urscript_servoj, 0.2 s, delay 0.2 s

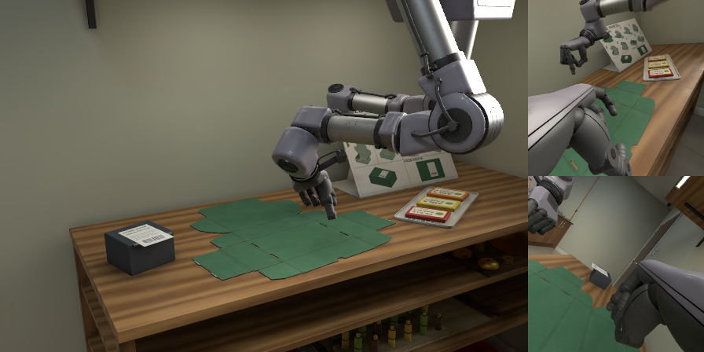R joints 0 -4 95 62 -76 -78, 429 -41 156, 15 49 -86, 26 82 51, 0, tips 21 44 80, 20 47 125, 5 44 74, -11 40 66, -27 37 60. L joints -34 2 123 47 -79 -49, 185 129 123, -25 -28 -92, -62 78 -7, 29, tips 16 -16 108, 24 -77 110, 5 -44 74, -11 -40 66, -27 -38 60. Torso joints 611. Base. Camera -415 1085 525, 62 -74 -27, -77 -63 -3
servoj([-0.0006, -0.0650, 1.6585, 1.0804, -1.3267, -1.3655]) # right
rq_move(255) # right
set_thumb([0.021, 0.044, 0.080]) # right
set_index([0.020, 0.047, 0.125]) # right
set_middle([0.005, 0.044, 0.074]) # right
set_ring([-0.011, 0.040, 0.066]) # right
set_little([-0.027, 0.037, 0.060]) # right
servoj([-0.5938, 0.0378, 2.1457, 0.8203, -1.3753, -0.8567]) # left
rq_move(179) # left
set_thumb([0.016, -0.016, 0.108]) # left
set_index([0.024, -0.077, 0.110]) # left
set_middle([0.005, -0.044, 0.074]) # left
set_ring([-0.011, -0.040, 0.066]) # left
set_little([-0.027, -0.038, 0.060]) # left
set_torso([0.611])
set_base([0.000, 0.000, 0.0000])

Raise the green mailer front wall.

servoj([-0.0033, -0.0637, 1.6610, 1.0824, -1.3262, -1.3655]) # right
set_thumb([0.021, 0.045, 0.080]) # right
servoj([-0.5952, 0.0351, 2.1464, 0.8169, -1.3770, -0.8577]) # left
rq_move(178) # left
set_index([0.024, -0.076, 0.109]) # left
set_base([0.029, -0.001, 0.0777])
